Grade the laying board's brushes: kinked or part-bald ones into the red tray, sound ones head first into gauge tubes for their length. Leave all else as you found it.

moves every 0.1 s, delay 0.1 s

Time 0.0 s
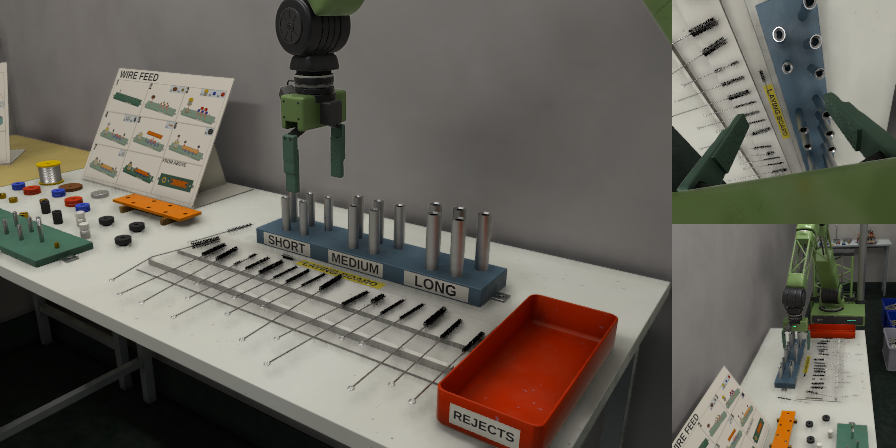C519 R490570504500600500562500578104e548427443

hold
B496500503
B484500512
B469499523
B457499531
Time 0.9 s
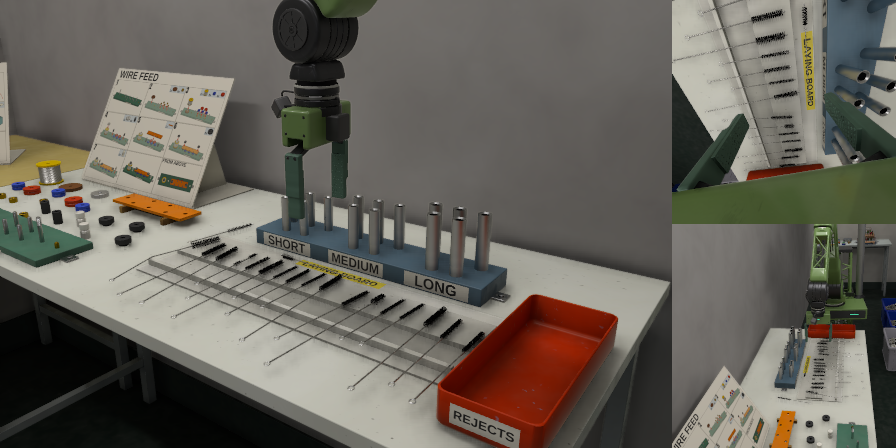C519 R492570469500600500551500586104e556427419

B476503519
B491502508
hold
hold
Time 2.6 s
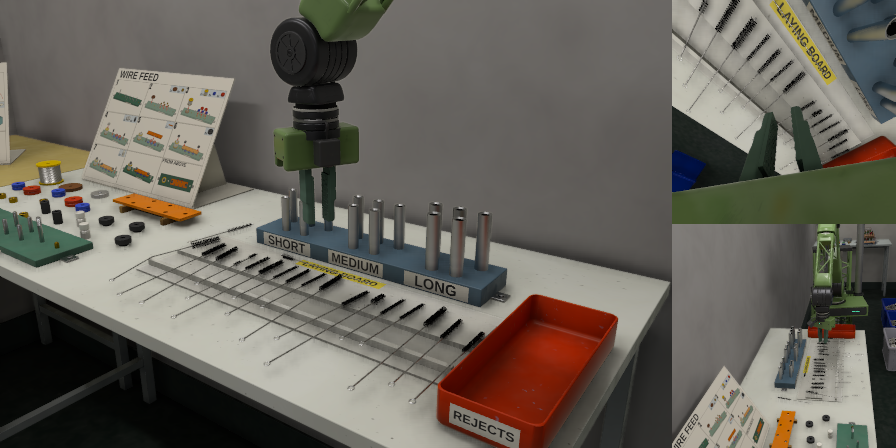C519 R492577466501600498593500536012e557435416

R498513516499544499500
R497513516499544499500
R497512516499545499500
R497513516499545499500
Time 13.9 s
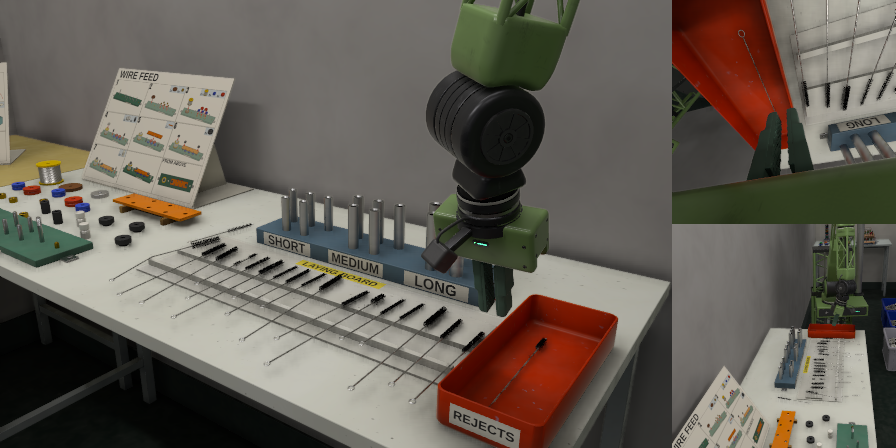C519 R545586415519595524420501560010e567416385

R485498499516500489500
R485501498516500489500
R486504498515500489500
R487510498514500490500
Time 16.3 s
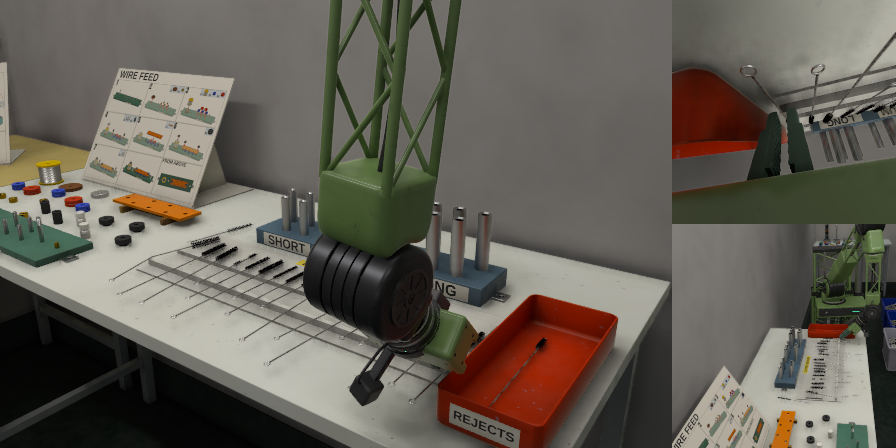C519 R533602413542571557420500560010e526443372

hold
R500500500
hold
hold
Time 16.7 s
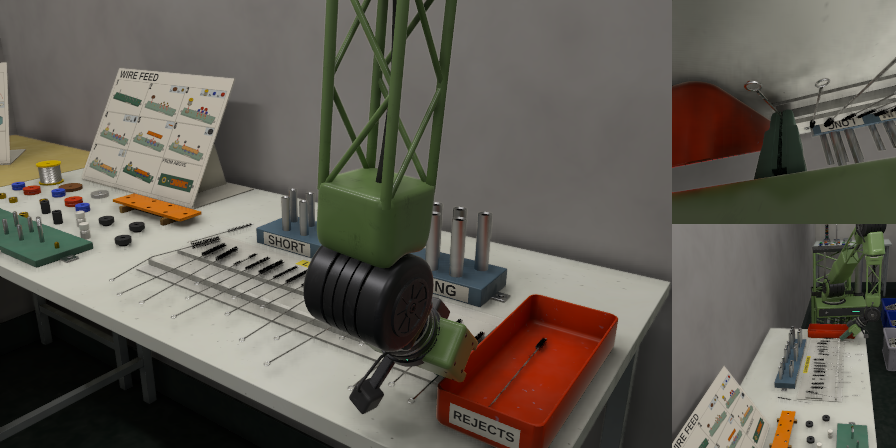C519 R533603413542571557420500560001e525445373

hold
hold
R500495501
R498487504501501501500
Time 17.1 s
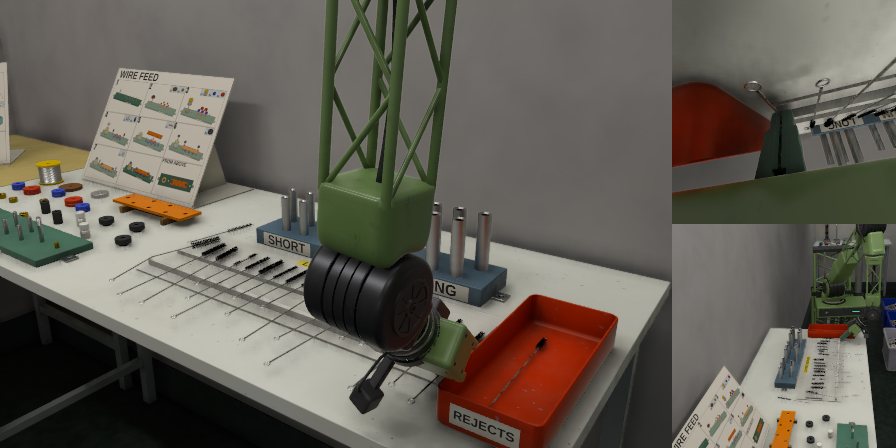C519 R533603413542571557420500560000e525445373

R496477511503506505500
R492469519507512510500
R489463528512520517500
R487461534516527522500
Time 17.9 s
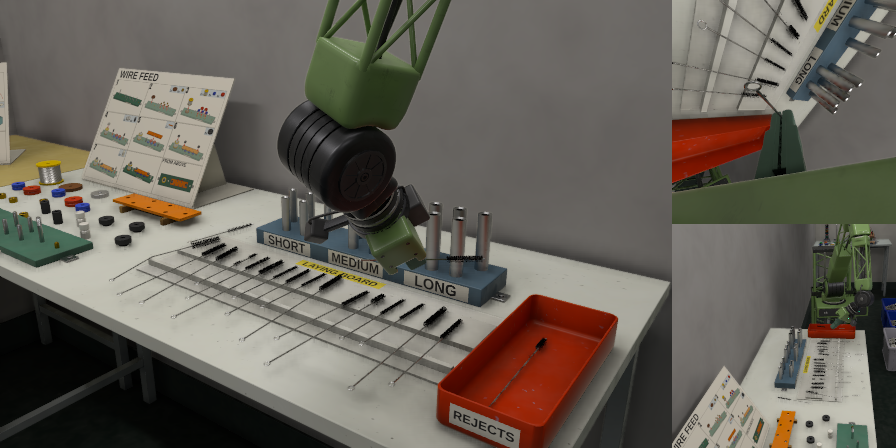C519 R525576436542571556482446582000e546428381

R488469545521535528500
R490470546521535529500
R491472548521535529500
R493474550521535529500
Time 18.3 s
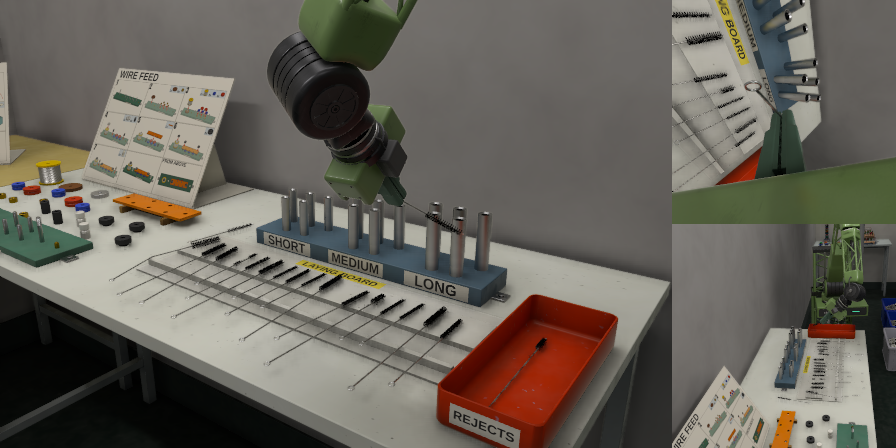C519 R521562456542571556549430552000e554424389

R495477551521535528500
R498479551521534528500
R502484552521534528500
R507488551520533527500
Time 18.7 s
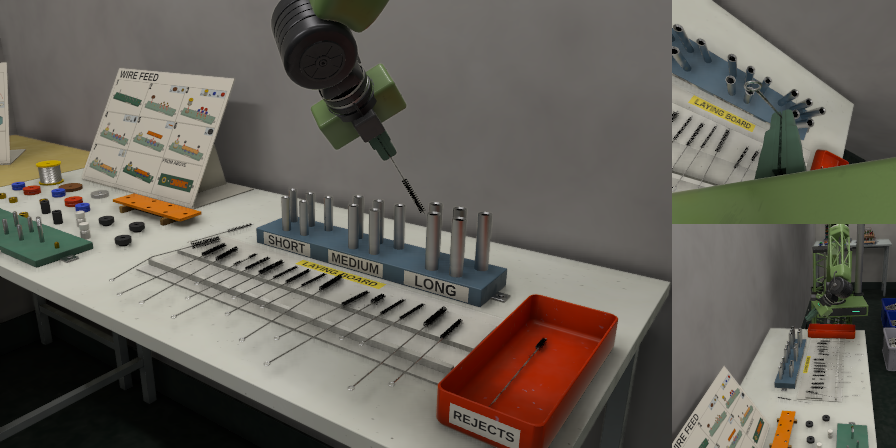C519 R520552479542571556588452494000e560424398

R511495547518530525500
R514500540517527522500
R512503528512520516500
R508504516508512510500
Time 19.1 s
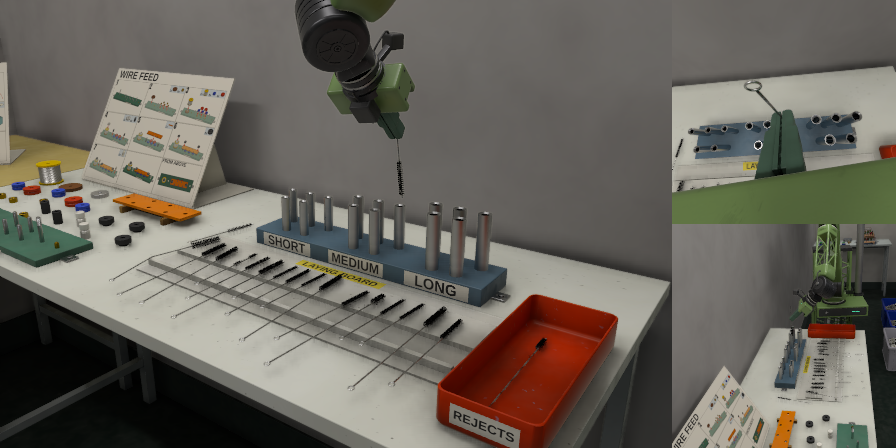C519 R525550498543571556584492447000e564426409

R505502507504505505500
hold
R500500500500500500500
hold
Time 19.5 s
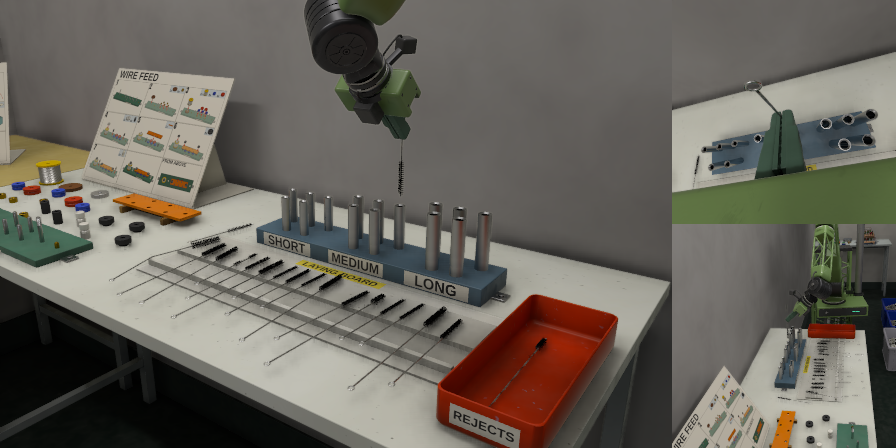C519 R527551501542571557580500440000e565427411

hold
R500502499
R500506499
R500511500
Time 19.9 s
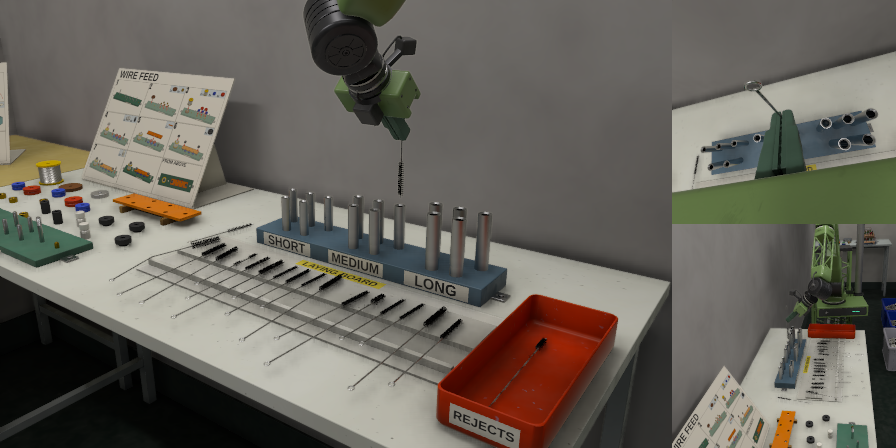C519 R527552501542571557580500440000e565427411

R500516500
R500523500
R500529500
R500531500
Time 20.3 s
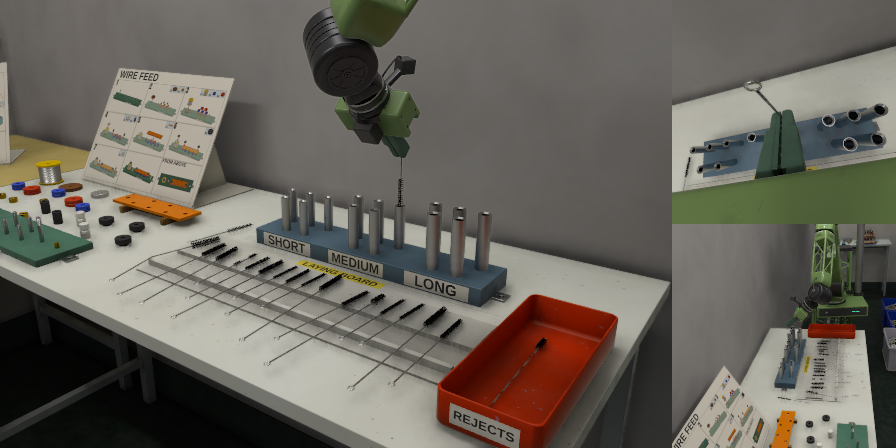C519 R527560501542571557580500440000e562430414

R500529499
R500524500
R500517500500500500510
R500509500500501501508
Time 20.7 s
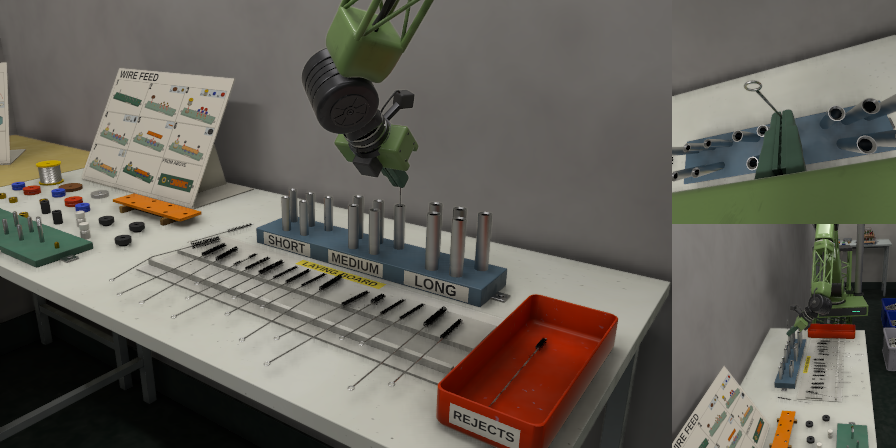C519 R527572501542571557580500440002e556436418

R500503500
R500500500500500500500
hold
hold
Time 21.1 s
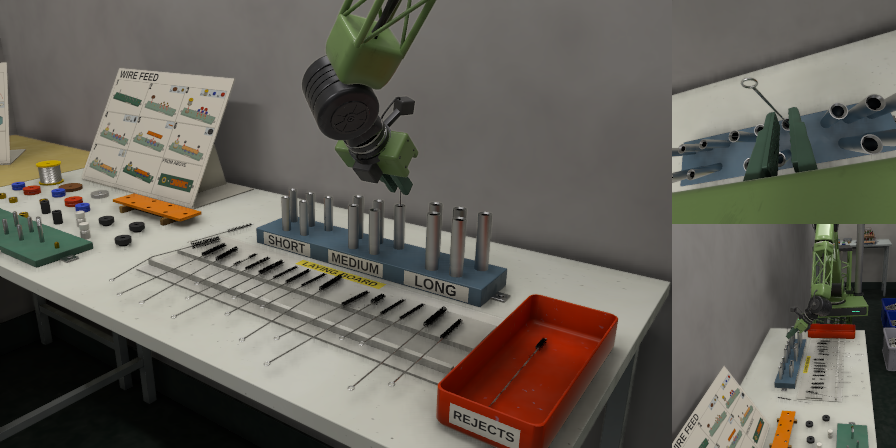C519 R527573501542571557580500440014e555438419

hold
hold
hold
R499499496
R496498491499498499500
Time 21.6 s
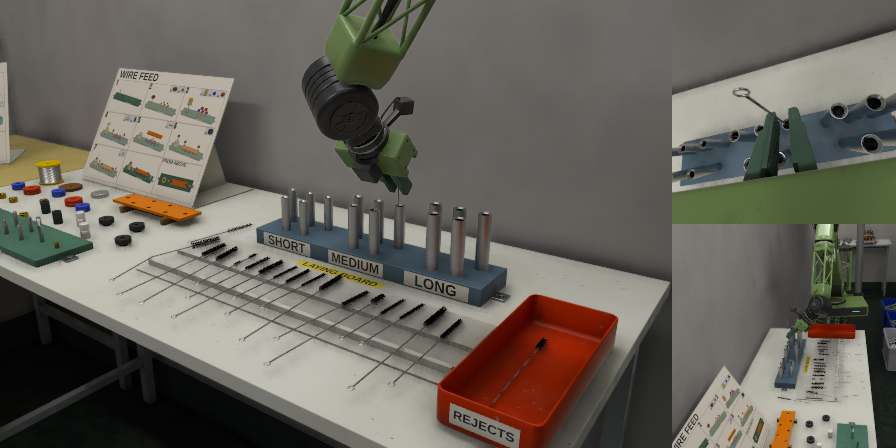C519 R527573501542571557580500440014e555438419

R494498482496494495500
R494500473493488490500
R496503465489480483500
R498506461484473478500
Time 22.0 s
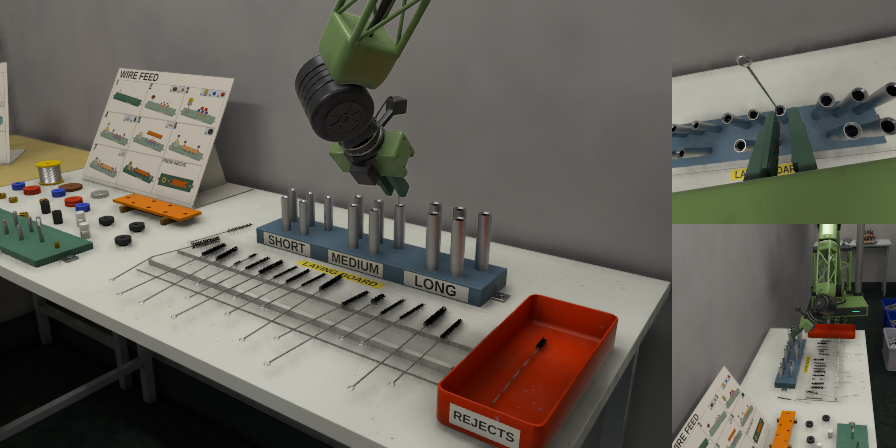C519 R525573493542571557585491448014e554436415

R500508461482469474500
R501508462481467473500
R502509462480467473500
R503510462480467472500
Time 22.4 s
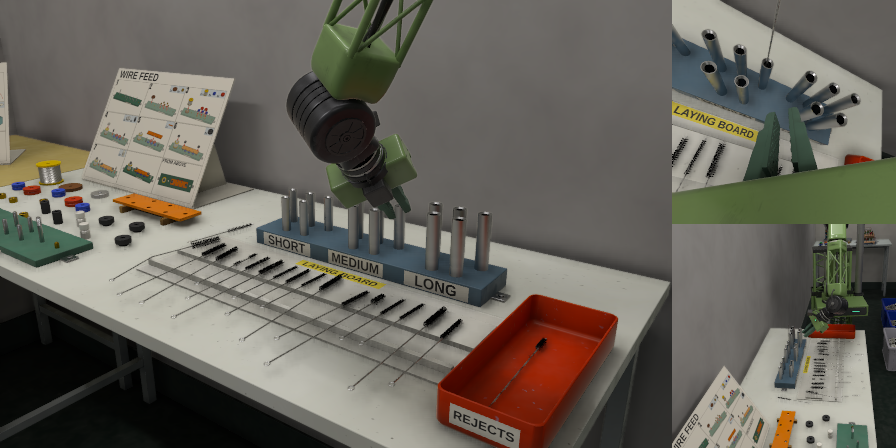C519 R524576476542570557587450497014e550434406

R504511462480466472500
R504512463480466472500
R505512463481467472500
R504513463481467472500
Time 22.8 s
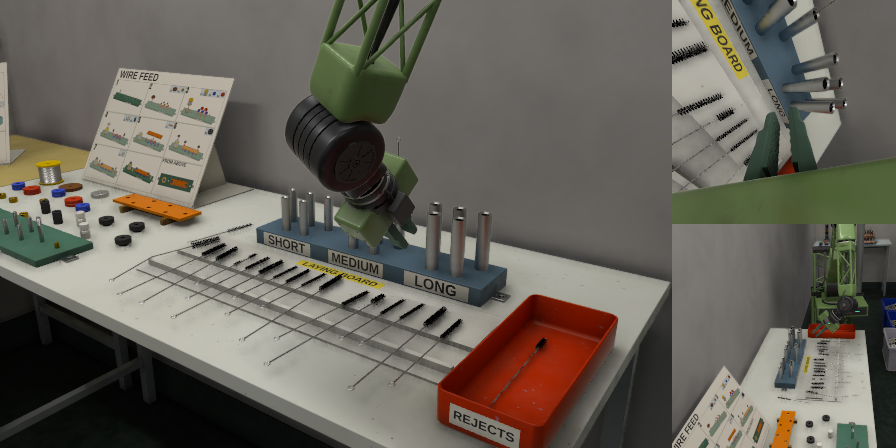C519 R525580460542570557547429553014e546434398

R505513464480467473500
R506513464480467473500
R506514463480466472500
R506515463480465471500
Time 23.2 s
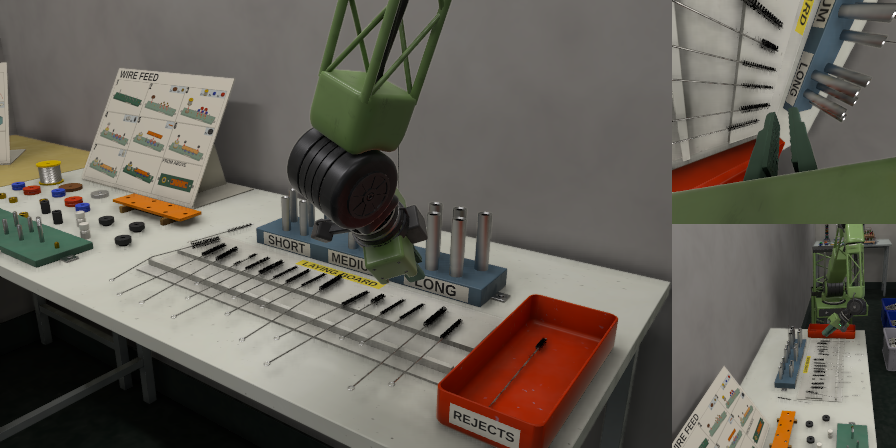C519 R527586443541571558484443581014e541435389

R506516465481467472500
R505516470482471475500
R505514478486477481500
R503510486491485488500
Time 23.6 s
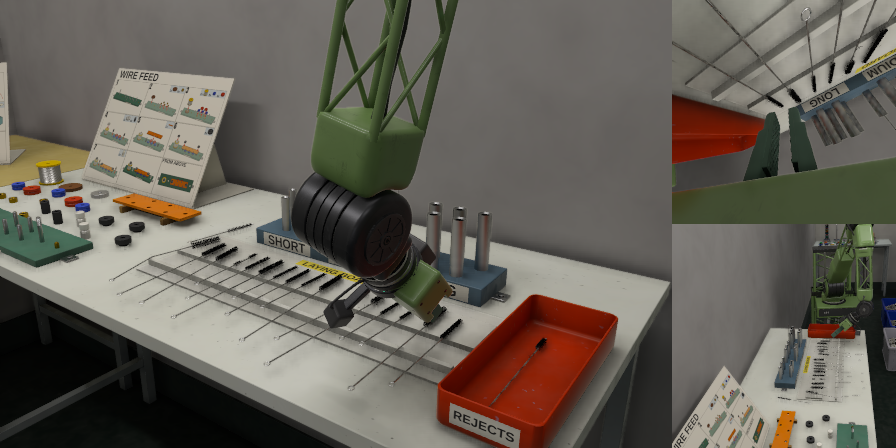C519 R529593428542570557430485570014e534438381

R501507493495492493500
R500503498
hold
hold
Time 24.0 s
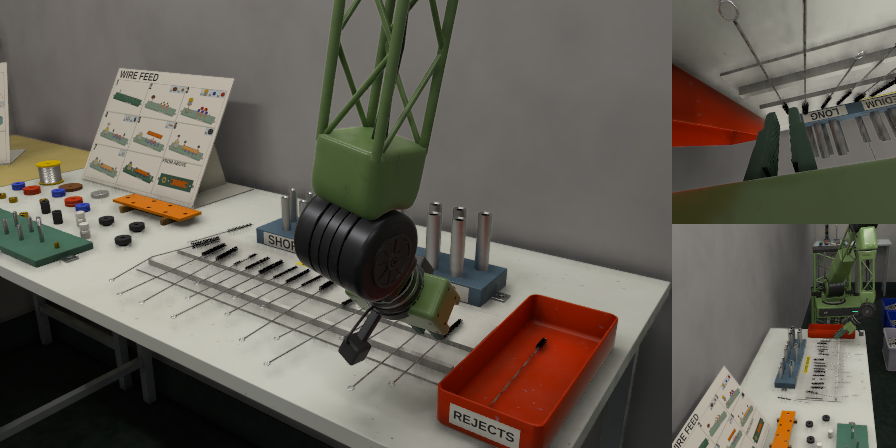C519 R530596424541571557419500559014e532440379

R500506500
R500512500
R500516501
R500515501
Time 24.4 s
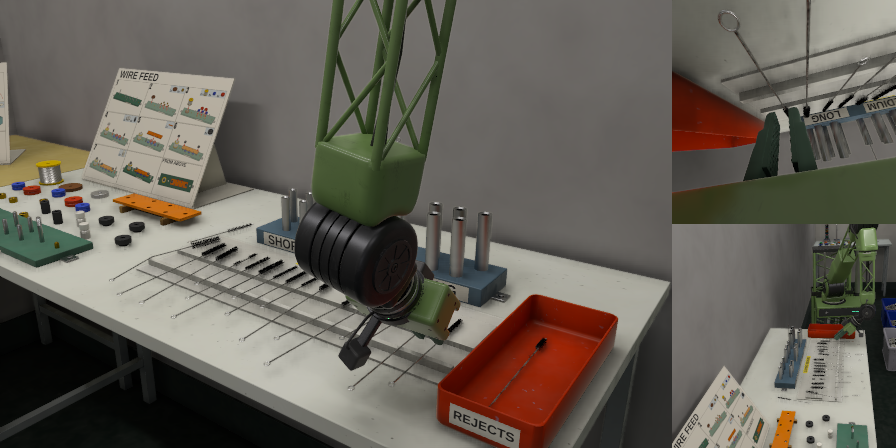C519 R530599424542571557419500559014e530442380

R500511500
R500506499500500500486
hold
hold
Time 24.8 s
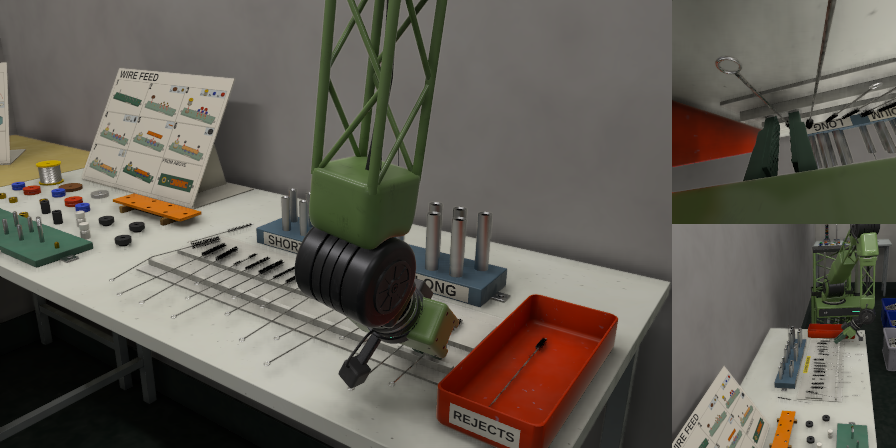C519 R530603425542571557419500559014e526446381

hold
hold
hold
R500499501
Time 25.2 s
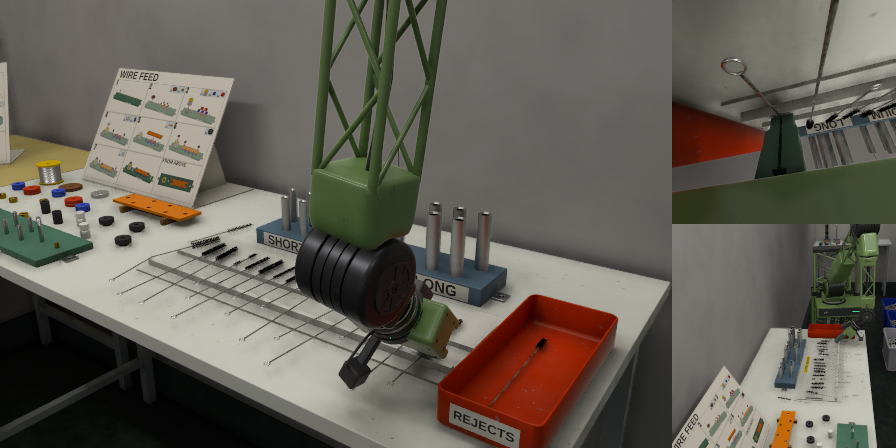C519 R530603424542571557419500559000e526446381

R500494501
R499488502500501501500
R498478507503506505500
R496470515507512510500
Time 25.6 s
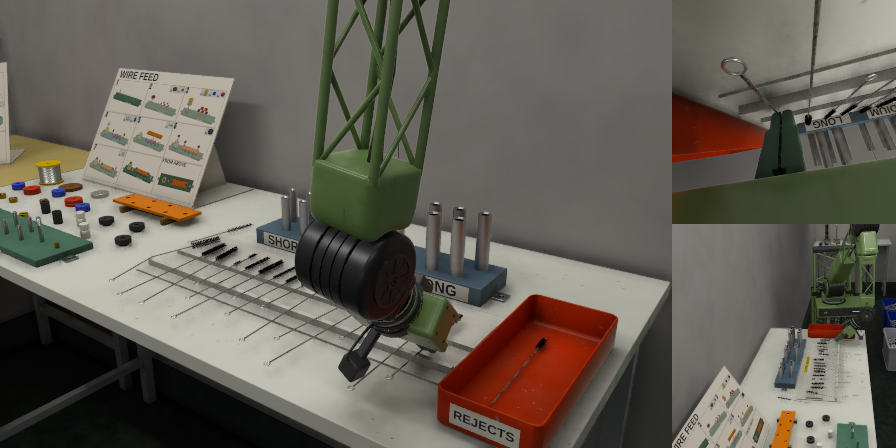C519 R530601425541571557420499559000e528443381

R494464524512521517500
R492464531516528522500
R491466537518532526500
R490469540520534528500
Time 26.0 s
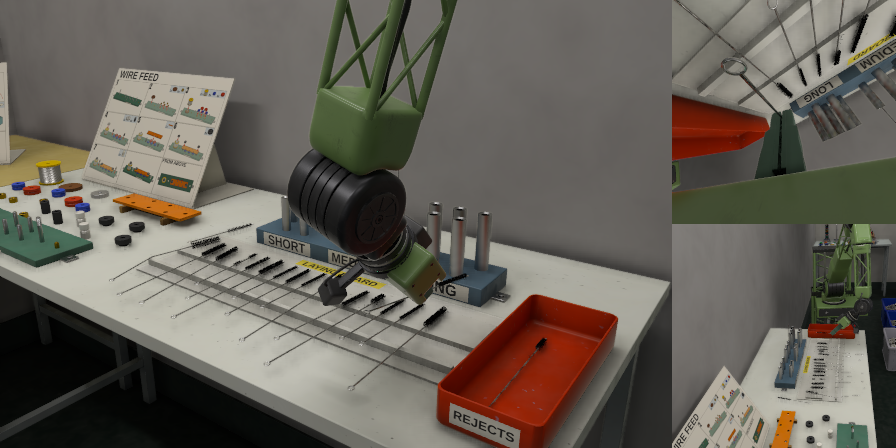C519 R527586435542571557444471578000e540434384

R490471542521535528500
R489473543521535528500
R490475544521535529500
R491477545521535529500
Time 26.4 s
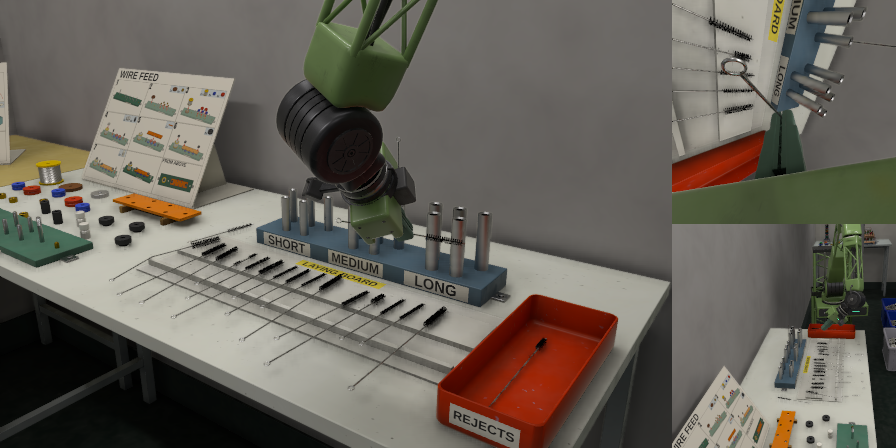C519 R523573453542571557508435576000e549429391

R490479545521535529500
R490480546521535528500
R491481547521535528500
R492482548521535529500
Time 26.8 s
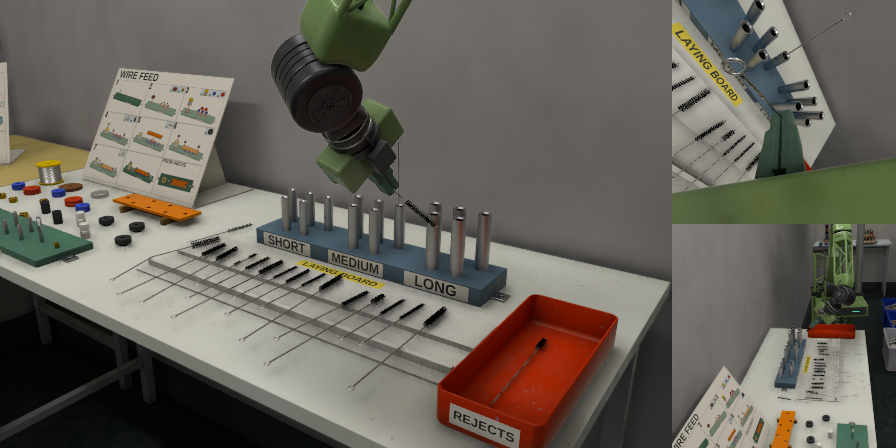C519 R519564473543571556568434532000e554429400

R494483548521535529500
R495486548521534528500
R498490544519531526500
R500493538516526522500
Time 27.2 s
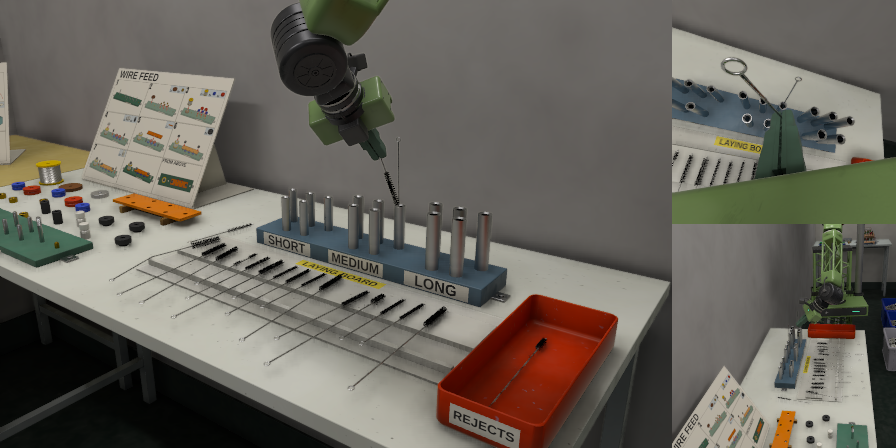C519 R517556494543571556590469471000e557431409

R503497527511519516500
R504501516507512510500
R502501507504505504500
hold
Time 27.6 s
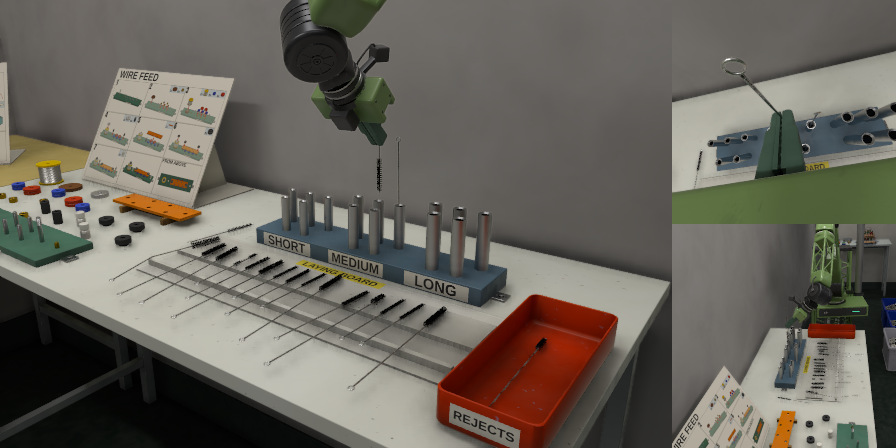C519 R518555507542571556581499441000e559433416

R500500499500500500500
hold
R500500500
R500503500
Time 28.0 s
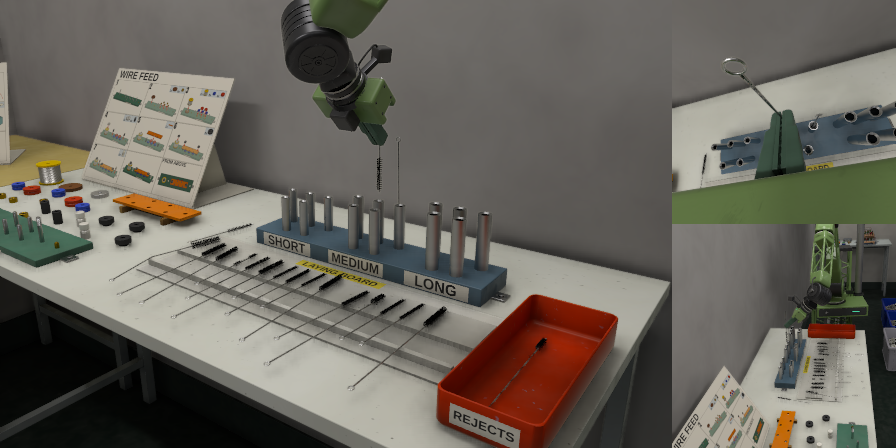C519 R519555507542571556580500440000e559434416

R500506500
R500512500
R500517500
R500523500
